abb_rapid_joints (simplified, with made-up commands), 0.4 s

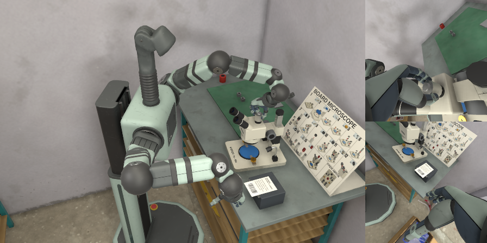R joints 162 56 27 106 63 -49 -75, 379 -308 253, -48 5 -88, 71 60 -35, 81, tips 13 -10 103, 18 89 104, 3 90 105, -11 90 102. L joints 135 -14 -14 71 -62 -96 -161, 476 187 247, 1 1 -100, 78 -63 0, 27, tips 12 -20 105, 20 -59 105, 6 -60 106, -8 -36 47. Torso joints 705. Base. Camera 426 -1034 1209, -18 75 -64, 98 21 -4
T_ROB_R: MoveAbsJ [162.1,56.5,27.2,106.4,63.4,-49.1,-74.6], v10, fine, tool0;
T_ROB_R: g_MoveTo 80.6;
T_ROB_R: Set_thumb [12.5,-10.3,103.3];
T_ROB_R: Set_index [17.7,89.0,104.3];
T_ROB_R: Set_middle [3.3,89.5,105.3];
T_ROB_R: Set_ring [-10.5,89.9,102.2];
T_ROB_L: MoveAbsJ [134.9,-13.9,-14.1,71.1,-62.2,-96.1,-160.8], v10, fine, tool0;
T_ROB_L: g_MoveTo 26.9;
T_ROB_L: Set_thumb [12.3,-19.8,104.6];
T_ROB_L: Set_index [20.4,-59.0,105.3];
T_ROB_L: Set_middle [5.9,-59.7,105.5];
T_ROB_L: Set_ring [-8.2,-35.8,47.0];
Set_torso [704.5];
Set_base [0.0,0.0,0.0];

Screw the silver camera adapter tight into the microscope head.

T_ROB_R: MoveAbsJ [162.3,56.6,27.1,106.4,63.5,-49.1,-74.6], v10, fine, tool0;
T_ROB_R: Set_thumb [12.5,-10.2,103.3];
T_ROB_R: Set_index [17.8,89.0,104.3];
T_ROB_R: Set_ring [-10.6,89.9,102.2];
T_ROB_L: MoveAbsJ [133.9,4.5,7.1,70.9,-29.9,-101.4,-143.0], v300, fine, tool0;
T_ROB_L: g_MoveTo 32.5;
T_ROB_L: Set_thumb [13.5,-15.9,104.5];
T_ROB_L: Set_index [20.6,-62.7,105.0];
T_ROB_L: Set_middle [6.0,-62.6,104.8];
Set_base [-0.1,0.1,0.0];
